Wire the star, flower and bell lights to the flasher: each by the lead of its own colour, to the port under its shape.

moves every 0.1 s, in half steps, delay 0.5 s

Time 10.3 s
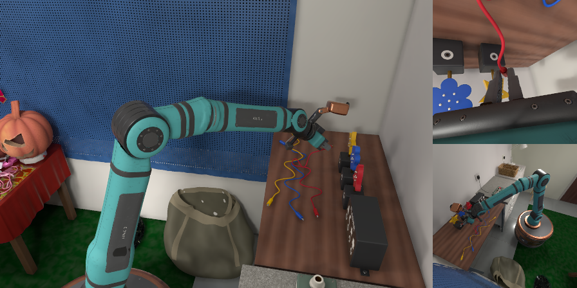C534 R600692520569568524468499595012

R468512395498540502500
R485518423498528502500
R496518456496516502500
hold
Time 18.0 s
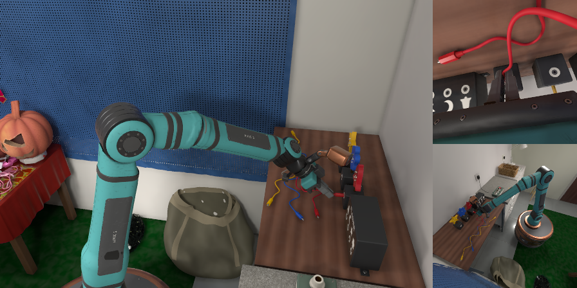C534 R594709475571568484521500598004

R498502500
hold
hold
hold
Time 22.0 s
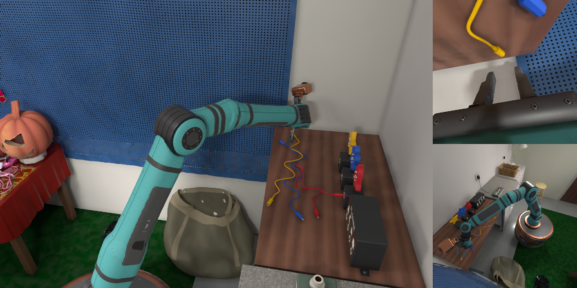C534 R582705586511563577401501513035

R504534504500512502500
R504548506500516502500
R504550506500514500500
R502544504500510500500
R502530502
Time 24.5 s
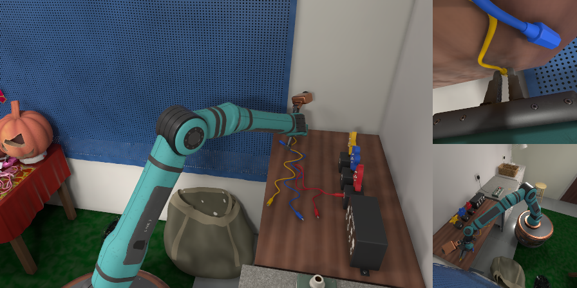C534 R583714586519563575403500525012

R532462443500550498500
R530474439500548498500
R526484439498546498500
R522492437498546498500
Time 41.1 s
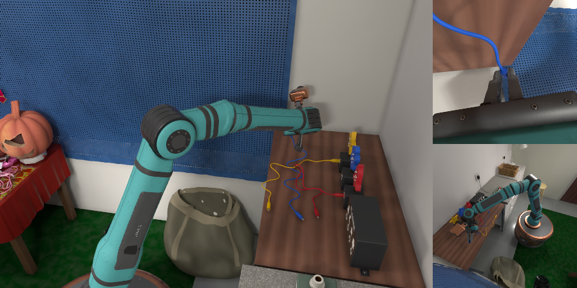C534 R574697556497568574400500496012

R520500449500548500500
R520502449500548500500
R520502449498548500500
R520504449498548498500
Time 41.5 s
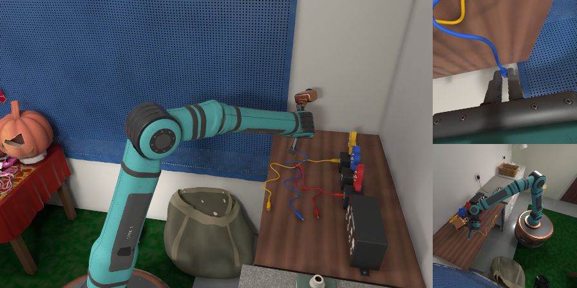C534 R578695547517567572403500523012

R518504449498548498500
R518502449498548500500
R518502449498548500500
R518502451498546500500
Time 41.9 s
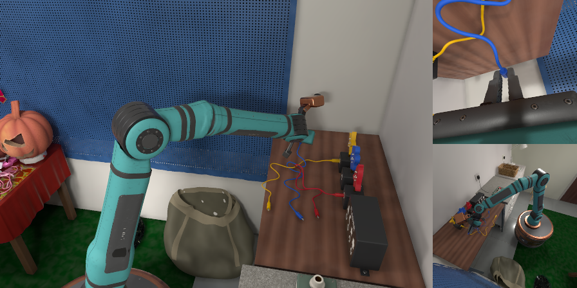C534 R582695538536567565413499549012

R516500451498546500500
R516500451498546500500
R516500449498548500500
R518502449498548500500
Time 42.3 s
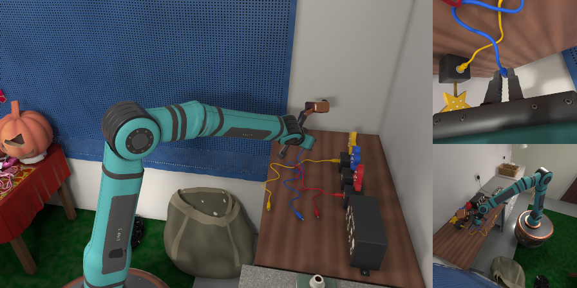C534 R586696529553567552430499572012

R518500451500548500500
R518500451500548502500
R516500451498548502500
R516500451498548502500
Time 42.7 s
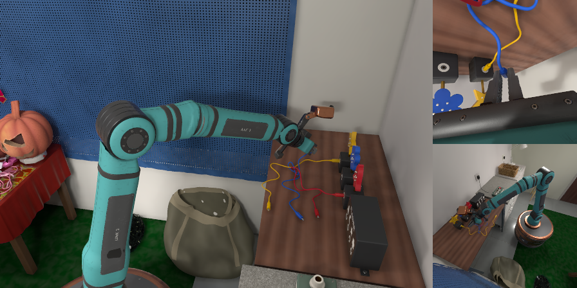C534 R589696521564568536452500587012

R516500451498548500500
R516502453498548502500
R518504455500546502500
R521510463500540502500
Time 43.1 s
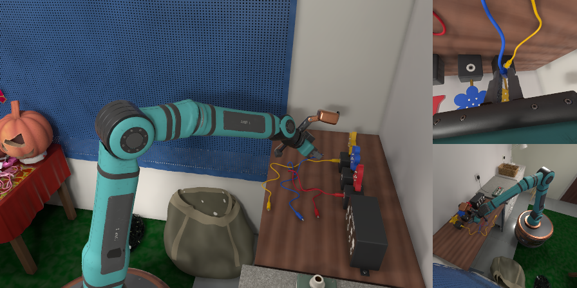C534 R592696512571569517477499597012

R523516471500530502500
R517516481
R508508492498508500500
R500504498
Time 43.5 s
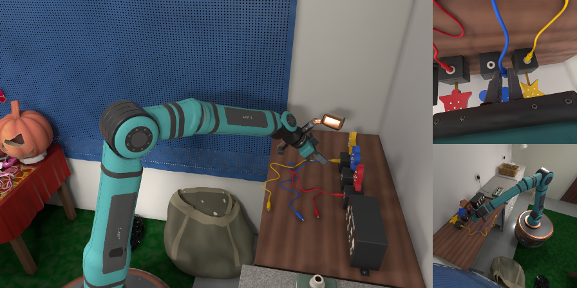C534 R595696504572569497505500600012

hold
hold
R500516502
R504530500
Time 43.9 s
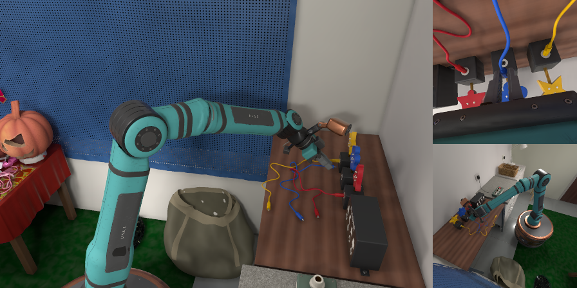C534 R599698499569570485521499598012

R506544500
R510548498
R512540498
R514528497
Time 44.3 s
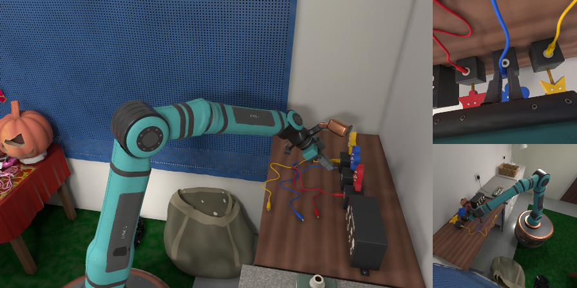C534 R599698499570570484522500598012

R514516497
R512508500
R512502500
R514500499
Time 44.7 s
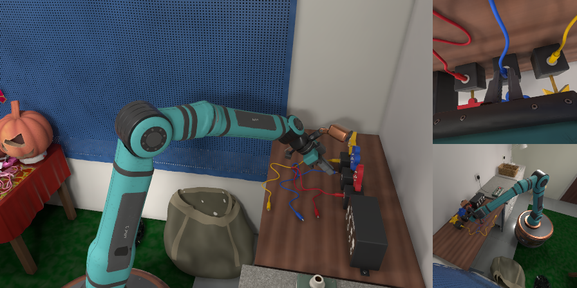C534 R600704499570570484522500598012

R518500497
R522504495
R528506495
R530510495
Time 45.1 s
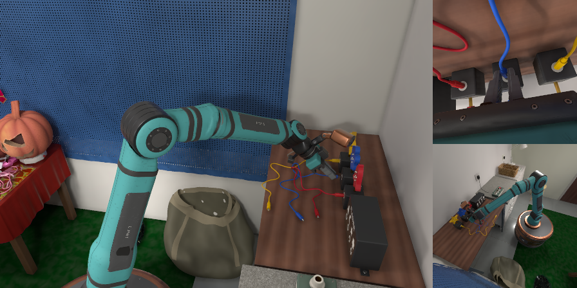C534 R603708498569570484522500598012

R528510495
hold
hold
R508506502
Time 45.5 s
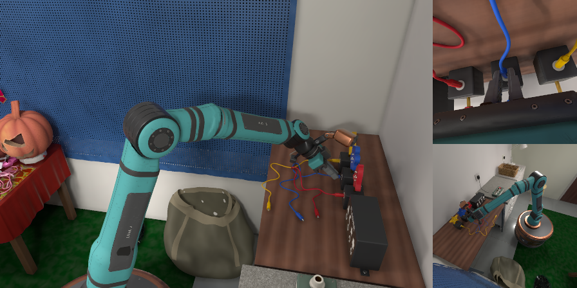C534 R605707498569571484522500597012

R496504504
R494502504
hold
hold
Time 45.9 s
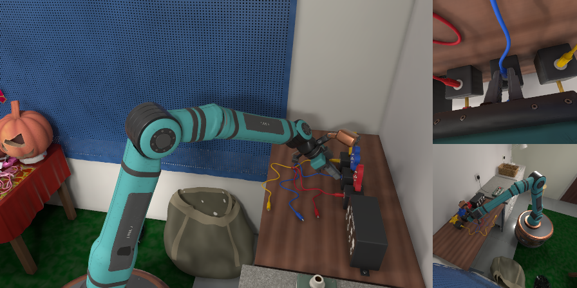C534 R607707497569571484522501598012

hold
R498502500500500498514
hold
hold
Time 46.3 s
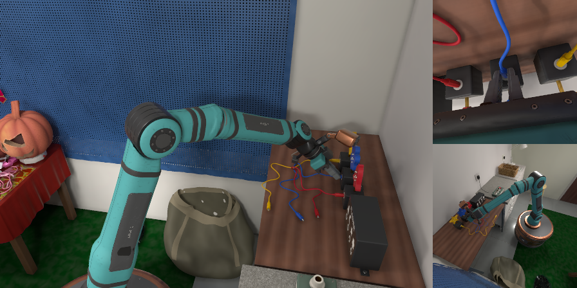C534 R607708497569570484522500598012

hold
hold
hold
R490478502
R482454501500504500506
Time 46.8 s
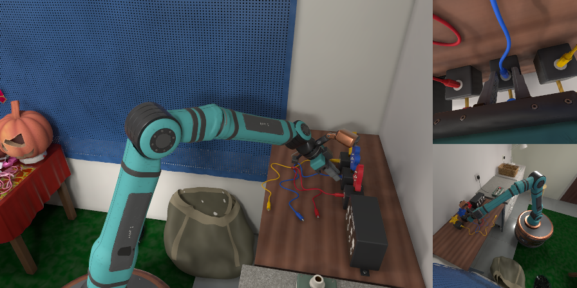C534 R607708497570570485522500598026

R472444489500516500500
R465452475500530500500
R465472463498540500500
R464486455498544500500
R464496451498546500500
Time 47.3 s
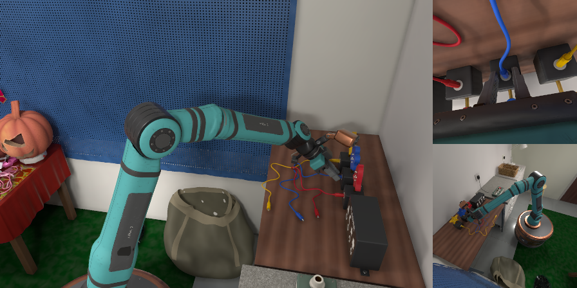C534 R606706497570570484522500598026

R464500449498546500500
R464502447498546500500
R464502447498546500500
R464502445500546500500
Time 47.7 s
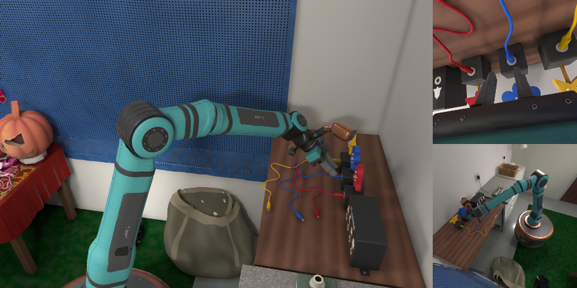C534 R601699494567570475535500594032

R462502447500546500500
R462502447498548500500
R462502449498548500500
R462502451498546500500
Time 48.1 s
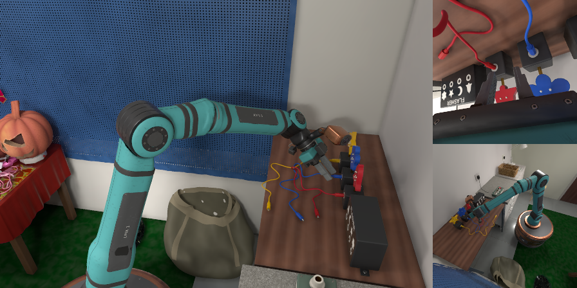C534 R596698485558570458558500581032

R462500451498546500500
R464500453498546500500
R466502455500546502500
R468510461500546502500
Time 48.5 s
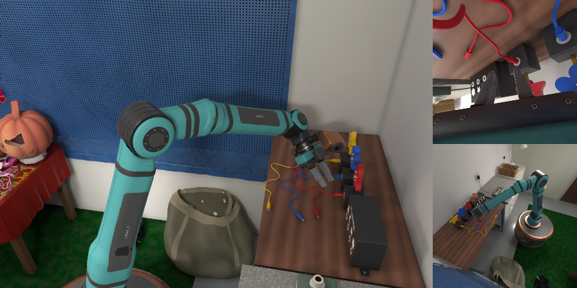C534 R589698475543570443580500560032

R469518467500544502500
R475530477498536500500
R483536485498524500500
R490530492
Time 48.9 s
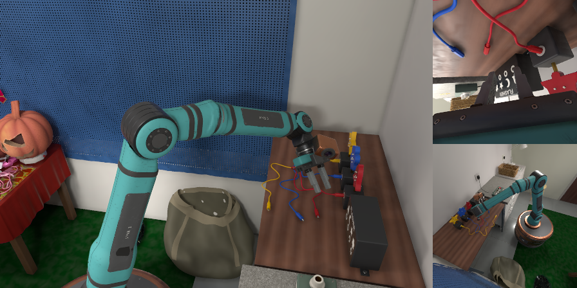C534 R583698466527569433593500536032

R494516498500506500500
R496506500
hold
hold
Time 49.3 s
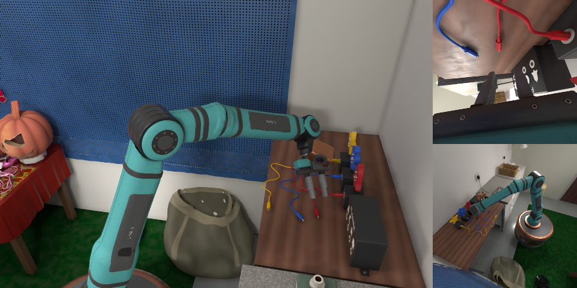C534 R579701461510569429599500513032

hold
R500518502
R502536502
R504550502
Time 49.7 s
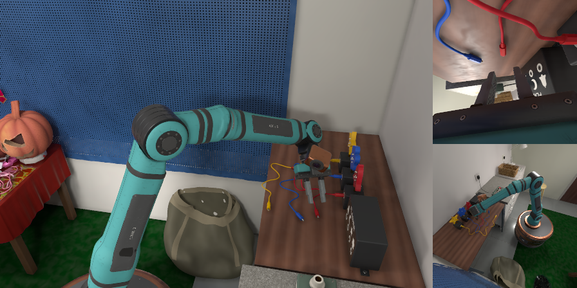C534 R578704460507569428600500509032

R504552502
R502542502
R500530502
R498518500
R498512500
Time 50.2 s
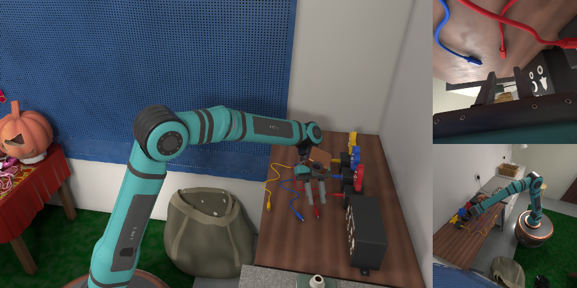C534 R578707460507569428600500509032

hold
hold
R498502502500500500468
hold
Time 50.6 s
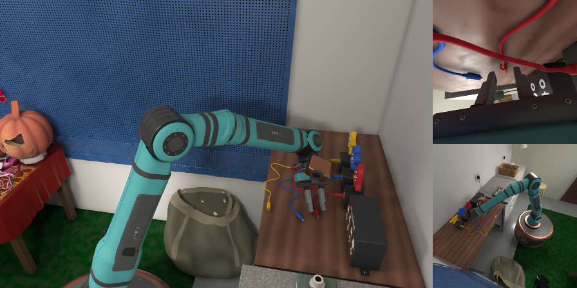C534 R579714460507569428600500509032

hold
hold
hold
hold
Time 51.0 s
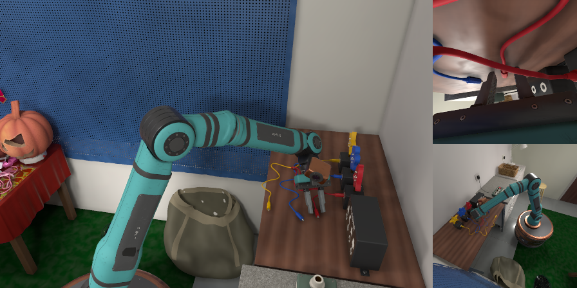C534 R579716460507569428600500509032

hold
hold
hold
R500480496500494500500
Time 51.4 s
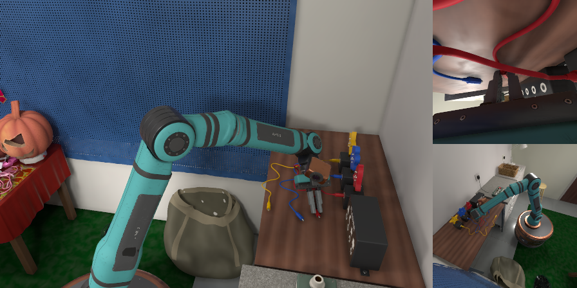C534 R579716460507569428600500509012

R502462492500484500500
R505448484498472500500
R507448482498460498500
R509444480498454498500
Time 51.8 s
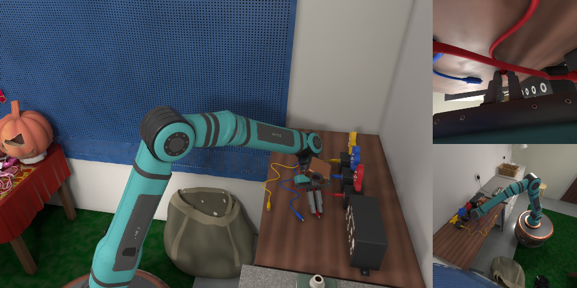C534 R579716460507569428600500509012

R507438482498452498500
R507440486498452498500
R506452488498452498500
R506472490500452498500
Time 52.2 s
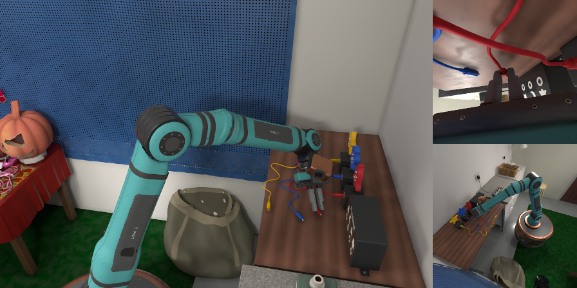C534 R580711459512569429599500517012

R504490490500452498500
R504502490500452498500
R502506490500452498500
R502504490500452500500
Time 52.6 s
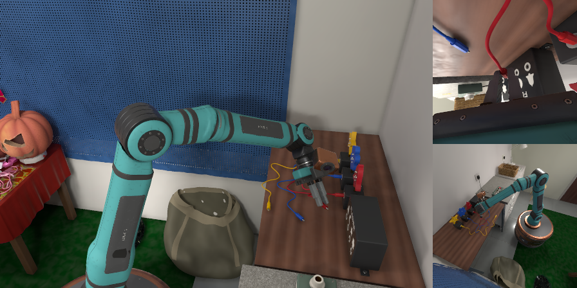C534 R581701455531568434590501543012

R502500492502452500500
R504494494502452500500
R504490494502452500500
R506490494502452500500
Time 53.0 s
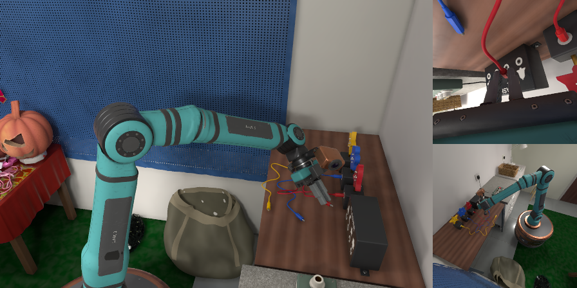C534 R583698453548568445575500566012

R510492494502454502500
R516502493500462502500
R520510495500472500500
R516512497
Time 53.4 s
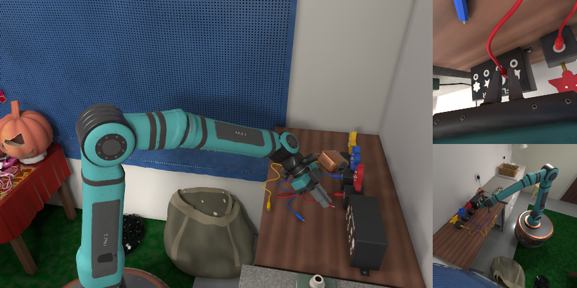C534 R584698451563568463550500586012

hold
R502502500500498500500
R498500502
hold
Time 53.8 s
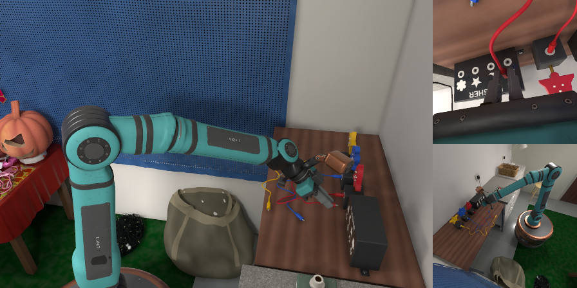C534 R586697450569570479529500596012

hold
R500516502
R504530502
R508544500
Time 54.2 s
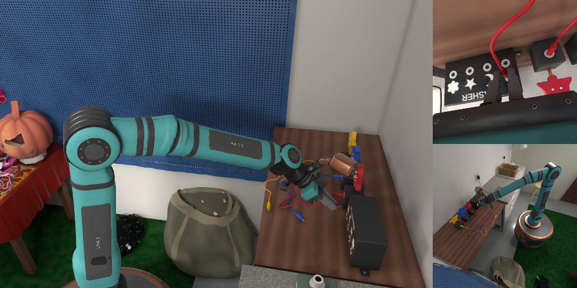C534 R588698450570569484522500597012

R510548500
R512540498
R514530497
R514514497
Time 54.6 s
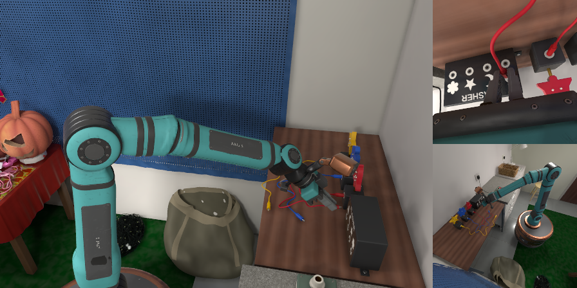C534 R588699450570569484522500598012

R514508497
R512502498500500498500
R514502497
R516502497
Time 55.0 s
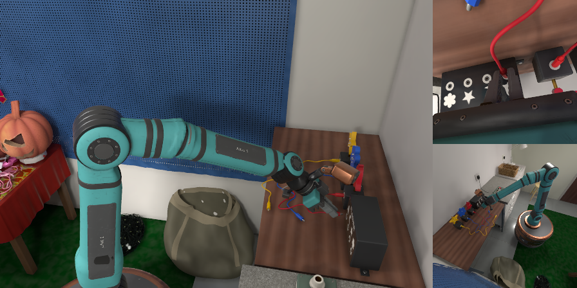C534 R590706449570569484522500598012

R520504497
R526506495
R530508495
hold
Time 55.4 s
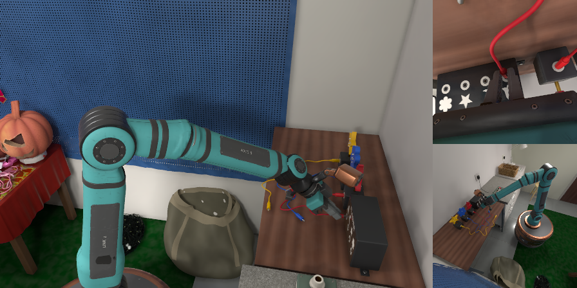C534 R593708449570569484522500597012

R522508497
hold
hold
R508506502
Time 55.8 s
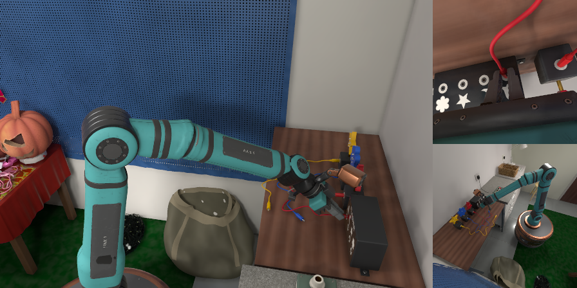C534 R595708448570570484522500597012

R496502504
R494502504
hold
hold
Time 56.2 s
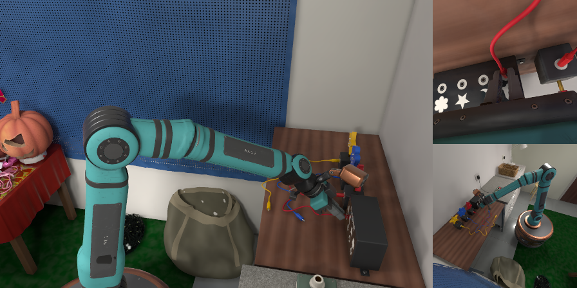C534 R595708448569570484523500597012

hold
R496502502500500500514
hold
R496502502
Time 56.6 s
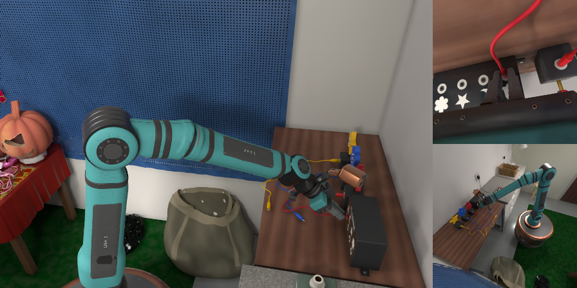C534 R595708448571569484522500598012

hold
hold
hold
R490476502
R482454505500502500503
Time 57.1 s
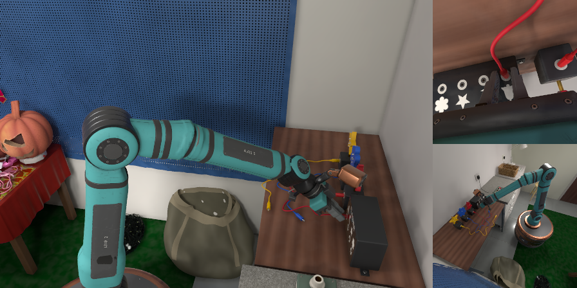C534 R595708448571569484522500598026

R464442509500514500500
R453450514500528500500
R443472518500538500500
R439488520498542500500
R437498518498544500500
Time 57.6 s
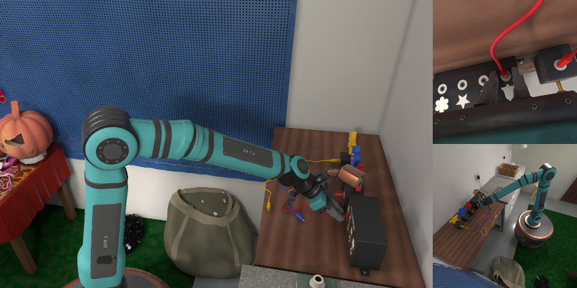C534 R595707448571569484522500598026

R437502518498544500500
R439502518500544500500
R439502518500546502500
R441502516500546502500
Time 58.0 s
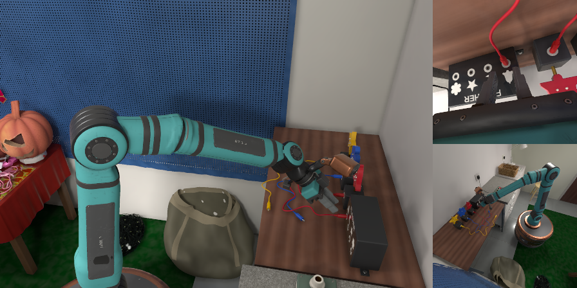C534 R587698451567569474537499593029

R443504514500546502500
R446508512500544502500
R452518510500542502500
R464532507498532502500
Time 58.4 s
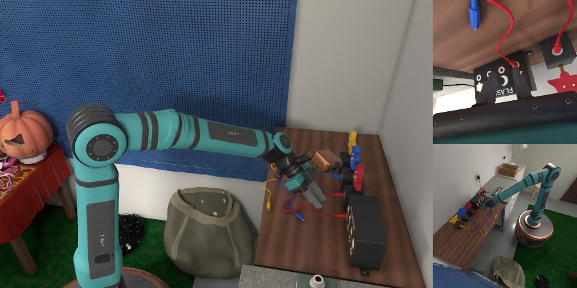C534 R578698453560569459557500582029

R476540507498522500500
R488532502500512500500
R494518502500506500500
hold
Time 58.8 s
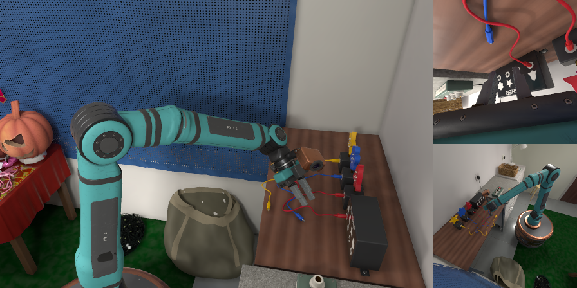C534 R567699456545569444578499562029

hold
hold
R498520500500500500495
R498538500
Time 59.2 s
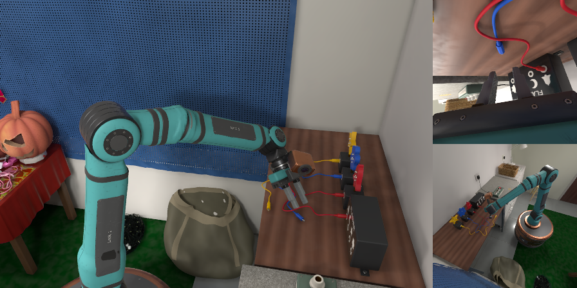C534 R564704456538569438585500552029

R500552502
R500552502
R500542502
R498532500
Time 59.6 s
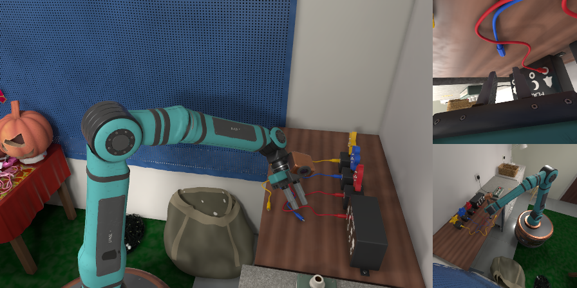C534 R563704456537569438586500551029

R498520500
R498512502
R498506502
hold
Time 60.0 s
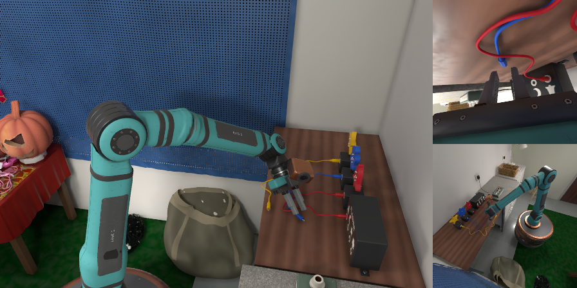C534 R564712456537569438586500551024

hold
R498500500500500500477
hold
hold
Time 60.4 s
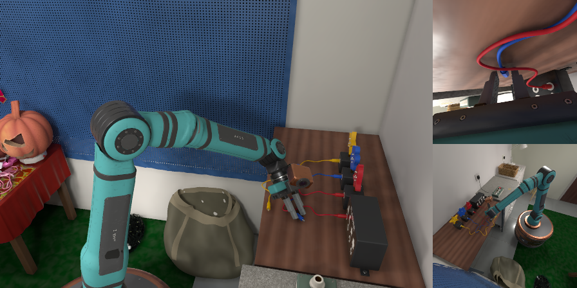C534 R564716456537569438586500551024

hold
hold
hold
R502476492500494500500
